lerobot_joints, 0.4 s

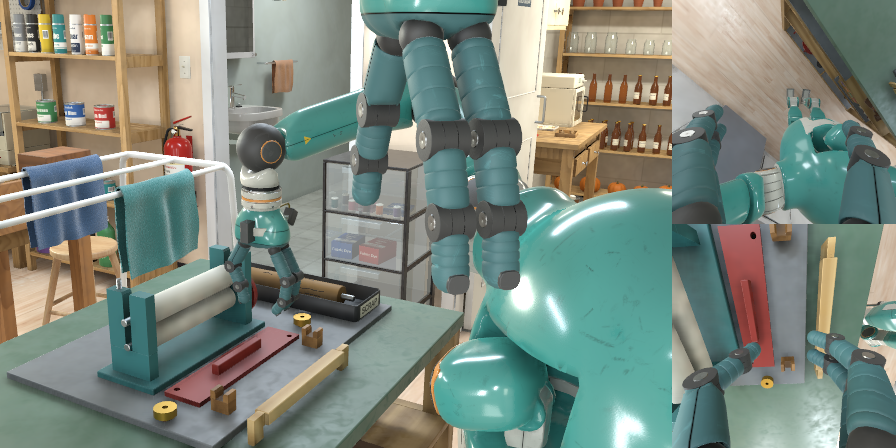R joints 77 124 -75 122 -72 76 60, 279 -486 1011, 0 -1 -100, -71 70 -1, 51, tips 0 -35 146, 12 34 147, -12 34 147. L joints 143 73 -79 96 -44 115 -25, 316 195 1326, 0 0 -100, 0 -100 0, 126, tips 0 75 145, 12 -74 147, -12 -74 147. Torso joints 476. Base. Camera 449 521 1416, -26 -93 -27, -96 27 1
{"right_j1.pos": 77.1, "right_j2.pos": 124.2, "right_j3.pos": -75.3, "right_j4.pos": 122.1, "right_j5.pos": -72.1, "right_j6.pos": 75.9, "right_j7.pos": 60.1, "right_grip.pos": 41, "right_thumb_x.pos": 0.0, "right_thumb_y.pos": -34.8, "right_thumb_z.pos": 145.8, "right_index_x.pos": 11.5, "right_index_y.pos": 33.6, "right_index_z.pos": 146.6, "right_middle_x.pos": -11.5, "right_middle_y.pos": 33.7, "right_middle_z.pos": 146.7, "left_j1.pos": 142.8, "left_j2.pos": 73.1, "left_j3.pos": -79.4, "left_j4.pos": 96.3, "left_j5.pos": -43.7, "left_j6.pos": 115.2, "left_j7.pos": -25.1, "left_grip.pos": 100, "left_thumb_x.pos": 0.0, "left_thumb_y.pos": 75.1, "left_thumb_z.pos": 145.4, "left_index_x.pos": 11.5, "left_index_y.pos": -74.1, "left_index_z.pos": 146.5, "left_middle_x.pos": -11.5, "left_middle_y.pos": -74.1, "left_middle_z.pos": 146.5, "t1.pos": 476.4, "forward.pos": 0.0, "left.pos": 0.0, "turn_left.pos": 0.0}

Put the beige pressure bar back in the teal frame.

{"right_j1.pos": 70.6, "right_j2.pos": 125.4, "right_j3.pos": -80.5, "right_j4.pos": 137.4, "right_j5.pos": -82.0, "right_j6.pos": 62.5, "right_j7.pos": 72.5, "right_grip.pos": 41, "right_thumb_x.pos": 0.0, "right_thumb_y.pos": -34.8, "right_thumb_z.pos": 145.8, "right_index_x.pos": 11.5, "right_index_y.pos": 34.5, "right_index_z.pos": 146.7, "right_middle_x.pos": -11.5, "right_middle_y.pos": 34.1, "right_middle_z.pos": 146.7, "left_j1.pos": 142.8, "left_j2.pos": 73.1, "left_j3.pos": -79.4, "left_j4.pos": 96.4, "left_j5.pos": -43.8, "left_j6.pos": 115.2, "left_j7.pos": -25.1, "left_grip.pos": 100, "left_thumb_x.pos": 0.0, "left_thumb_y.pos": 75.2, "left_thumb_z.pos": 145.4, "left_index_x.pos": 11.5, "left_index_y.pos": -74.1, "left_index_z.pos": 146.5, "left_middle_x.pos": -11.5, "left_middle_y.pos": -74.1, "left_middle_z.pos": 146.5, "t1.pos": 476.4, "forward.pos": 0.0, "left.pos": 0.1, "turn_left.pos": 0.0}
